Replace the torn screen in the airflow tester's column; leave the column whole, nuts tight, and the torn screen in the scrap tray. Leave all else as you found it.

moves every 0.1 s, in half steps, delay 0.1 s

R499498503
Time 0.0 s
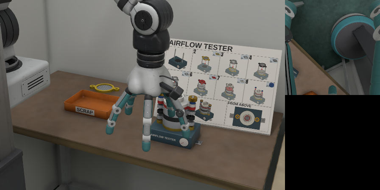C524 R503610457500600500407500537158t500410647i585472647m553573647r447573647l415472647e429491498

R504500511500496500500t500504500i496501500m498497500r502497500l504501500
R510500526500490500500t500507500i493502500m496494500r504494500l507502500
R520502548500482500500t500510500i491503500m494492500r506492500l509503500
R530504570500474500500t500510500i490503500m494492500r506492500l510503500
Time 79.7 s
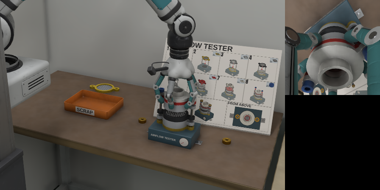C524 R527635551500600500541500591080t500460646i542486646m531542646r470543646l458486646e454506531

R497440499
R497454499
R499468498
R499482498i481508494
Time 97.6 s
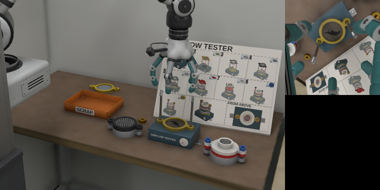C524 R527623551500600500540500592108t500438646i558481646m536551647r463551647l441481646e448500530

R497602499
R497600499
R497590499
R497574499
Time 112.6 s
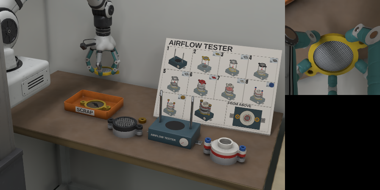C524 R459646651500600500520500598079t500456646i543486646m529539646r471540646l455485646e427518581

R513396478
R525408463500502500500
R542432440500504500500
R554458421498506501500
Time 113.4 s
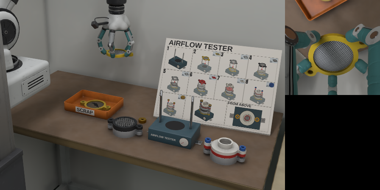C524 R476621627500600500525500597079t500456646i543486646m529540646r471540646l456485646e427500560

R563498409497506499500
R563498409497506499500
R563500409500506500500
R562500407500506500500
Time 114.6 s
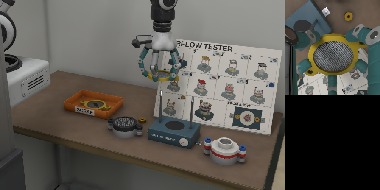C524 R516621569500600500537500593079t500456646i543486646m529540646r471540646l456485646e441497537

R553500419497506499500
R544506433497506499500
R527514458
R512522481
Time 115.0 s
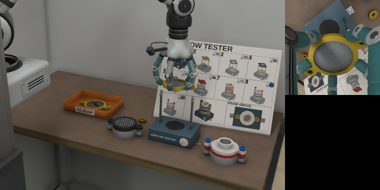C524 R527622553500600500540500592079t500456646i543486646m529540646r471540646l456485646e447500531

R502516493
hold
Ri486504496r508487497l513505497
hold
hold
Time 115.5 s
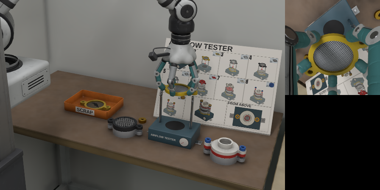C524 R528625551500600500540500592079t500456646i543486646m529540646r471540646l455485646e449501530

hold
R496498501
hold
R496498499
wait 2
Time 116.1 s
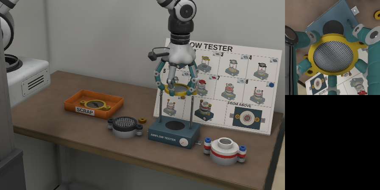C524 R527625552500600500540500592079t500456646i543486646m529540646r471540646l455485646e449501530

hold
R497506499
R497518499
R497530499
R499540498
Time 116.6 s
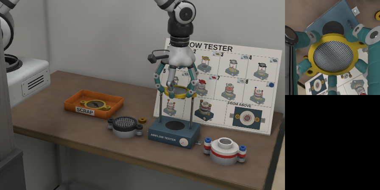C524 R527628552500600500540500592079t500456646i543486646m529540646r471540646l455485646e450502531

R499556498
R497572499
R497578499
R498576501t500510497m492488497r509488497
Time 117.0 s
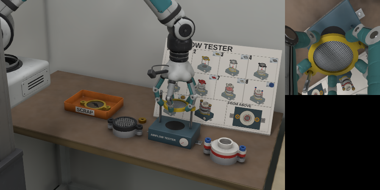C524 R527642552500600500540501592079t500456646i543486646m529540646r470540646l455485646e456507532

R497566499
R497554499
R497534499
R497518499t500507498i490504498m493491498r507491498l511503498
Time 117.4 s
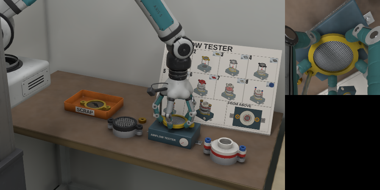C524 R528655552500600500540501592079t500456646i543486646m529539646r471540646l455485646e463515534

Rt500502500i496501500m498497500r502497500l504501500
Rt500499500i501500500m500501500r499500500l499500500
Rr500501500
Rm500501500r500501500l499500500
Rt500499500i501500500m501500500r500501500
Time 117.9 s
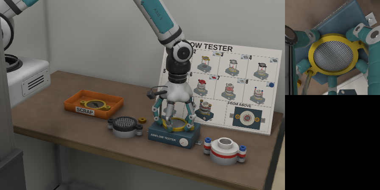C524 R527657552500600500540500592083t500454646i545485646m530541647r470542647l454485647e464516534

Rt500497500i503499500m502502500r498502500l497499500
Rt500491500i508497500m504506500r496505500l494498500
Rt500489500i510497500m506508500r494507500l491497500
Rt500488500i511496500m506509500r493509500l489497500
Rt500491500r496506500l492498500
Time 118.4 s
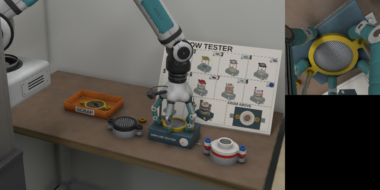C524 R527657552500600500540500592095t500447646i551483647m533546647r466546647l449483647e464516534

Rm502503500r498503500
R497494499m500500499r501500500
R497482499i501500500m499499500r501499500
R497466499
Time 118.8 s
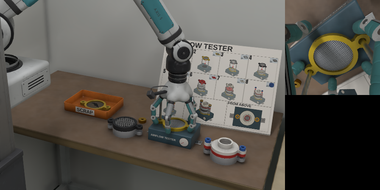C524 R527657552500600500540500592110t500438646i558481647m537551647r463552647l441481647e464516534

R497440499
R497420499
R497404499
R497400499
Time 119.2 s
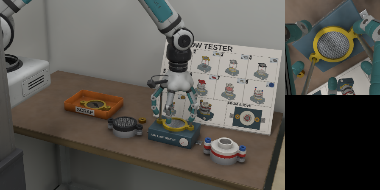C524 R528645552500600500540500592109t500438646i558481647m536550647r463551647l441481647e458510533

R498400501
R494410502
R486434507
R474464516
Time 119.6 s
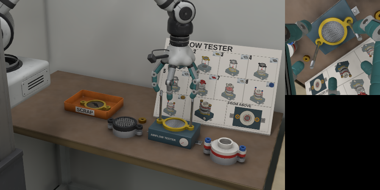C524 R527625552500600500540500592109t500438646i558481647m536550647r463551647l441481647e449501530

R458500526
R446532533
R435554532
R430562530
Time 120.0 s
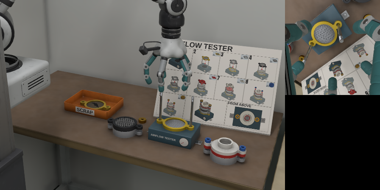C524 R519624557500600499540500592109t500438646i558481647m536550647r463551647l441481647e444498532

R427566520502498499500
R424566509
R422566497
R424564490
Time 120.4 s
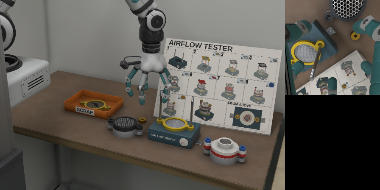C524 R504638562500600500540500592109t500438646i558481647m536550647r463551647l441481647e443498536

R428560484
R436552481
R450538484
R469524490
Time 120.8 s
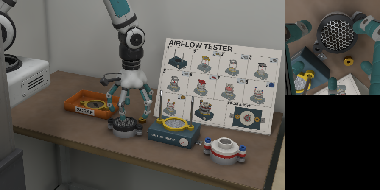C524 R489651559500600500540500592109t500438646i558481647m536550647r463551647l441481647e444499538

R485512495
hold
hold
hold
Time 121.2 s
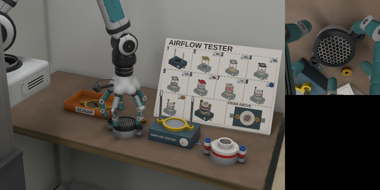C524 R485655558500600500540500592109t500438646i558481647m536550647r463551647l441481647e445500539

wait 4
R499510498
R499524498
R499538498
R500544500
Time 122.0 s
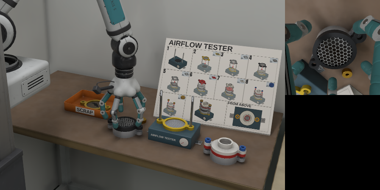C524 R485657558500600500540500592109t500438646i558481647m536550647r463551647l441481647e447502540

R500536500
R497524499t500502500i498501500m499499500r501499500l502500500
R497512499t500505500i495502500m497496500r502496500l505501500
hold
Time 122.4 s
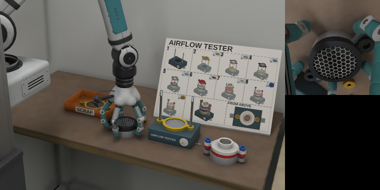C524 R485665558500600500540500592108t500438646i558481647m536550647r463551647l441481647e452507542

Rt500505500i495502500m497496500r503496500l505501500
R499498498t500505500i495501500m497496500r503496500l505501500
Rt500505500i495501500m497496500r503496500l505502500
Rt500505500i495501500m497496500r503496500l505502500
